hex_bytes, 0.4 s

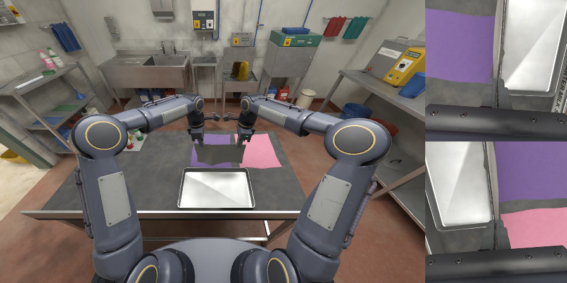R 126 494 478, -10 99 1, 2 0 100, 3. L -53 495 481, 11 99 -1, -3 0 -100, 3. Base. Head 0 45. Camera 709, 0 71 71, 100 0 0

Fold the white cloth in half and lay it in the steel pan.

8E08058B78078087E5F3970581587D81C8057E8F31800800800800800
